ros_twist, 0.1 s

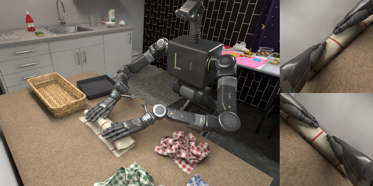R 640 -85 -10, 45 14 -88, 84 26 47, 29, tips 56 104 73, 27 143 97, 4 153 102, -17 145 98, -40 123 85. L 640 72 -12, 46 -15 -88, -84 26 -48, 28, tips 56 -105 73, 27 -142 99, 4 -153 102, -18 -145 98, -40 -123 85. Base. Camera 1006 583 603, -59 -64 -50, -75 66 4

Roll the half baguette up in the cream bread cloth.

right_twist: {linear: {x: 0.035, y: -0.001, z: -0.002}, angular: {x: 0.00, y: 0.00, z: 0.00}}
right_gripper: {position: 0.030}
right_thumb: {thumb_x: 0.000, thumb_y: 0.000, thumb_z: 0.000}
right_index: {index_x: 0.000, index_y: 0.000, index_z: 0.000}
right_middle: {middle_x: 0.000, middle_y: 0.000, middle_z: 0.000}
right_ring: {ring_x: 0.000, ring_y: 0.000, ring_z: 0.000}
right_little: {little_x: 0.000, little_y: 0.000, little_z: 0.000}
left_twist: {linear: {x: 0.035, y: 0.000, z: 0.000}, angular: {x: 0.00, y: 0.00, z: 0.00}}
left_gripper: {position: 0.028}
left_thumb: {thumb_x: 0.000, thumb_y: 0.000, thumb_z: 0.000}
left_index: {index_x: 0.000, index_y: 0.000, index_z: 0.000}
left_middle: {middle_x: 0.000, middle_y: 0.000, middle_z: 0.000}
left_ring: {ring_x: 0.000, ring_y: 0.000, ring_z: 0.000}
left_little: {little_x: 0.000, little_y: 0.000, little_z: 0.000}
cmd_vel: {linear: {x: 0.000, y: 0.000}, angular: {z: 0.00}}
